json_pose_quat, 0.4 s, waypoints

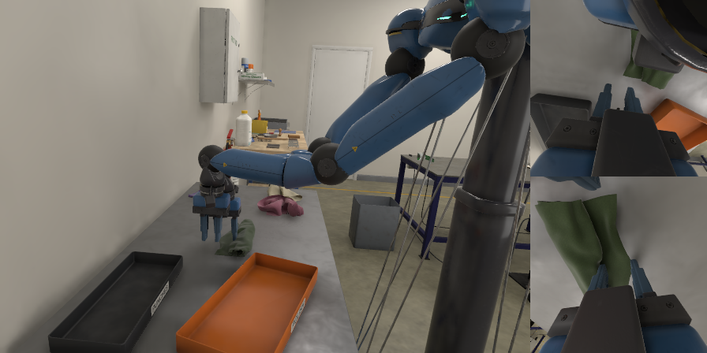R 598 -95 15, -8 0 -100, 100 -3 -8, 42. L 624 21 65, 0 0 -100, -100 2 0, 26. Base. Camera 442 892 469, 4 -97 -24, -100 -6 5
{"right": {"position": [0.598, -0.095, 0.015], "rotation": [0.031, -0.716, -0.697, 0.029], "gripper": 0.042}, "left": {"position": [0.624, 0.021, 0.065], "rotation": [0.000, -0.699, 0.716, 0.001], "gripper": 0.026}, "base": [0.000, 0.000, 0.000]}

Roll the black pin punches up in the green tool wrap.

{"right": {"position": [0.592, -0.095, 0.008], "rotation": [0.031, -0.717, -0.696, 0.034], "gripper": 0.052}, "left": {"position": [0.625, 0.021, 0.063], "rotation": [0.004, -0.699, 0.716, -0.001]}}
